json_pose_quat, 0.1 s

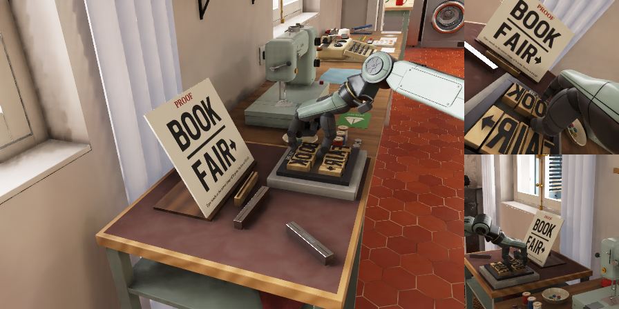R 460 -245 50, 16 -4 -99, 96 -22 16, 29, tips 19 23 148, 20 87 150, 8 54 75, -14 51 67. Base. Camera 452 657 484, 20 -88 -44, -98 -19 -6
{"arm": {"position": [0.460, -0.245, 0.050], "rotation": [0.065, 0.780, 0.620, 0.051], "gripper": 0.029, "thumb": [0.019, 0.023, 0.148], "index": [0.020, 0.087, 0.150], "middle": [0.008, 0.054, 0.075], "ring": [-0.014, 0.051, 0.067]}, "base": [0.000, 0.000, 0.000]}

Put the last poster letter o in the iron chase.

{"arm": {"position": [0.460, -0.245, 0.049], "rotation": [0.064, 0.780, 0.620, 0.050], "gripper": 0.015, "thumb": [0.019, 0.022, 0.148], "index": [0.020, 0.086, 0.150], "middle": [0.008, 0.054, 0.076], "ring": [-0.013, 0.051, 0.068]}}
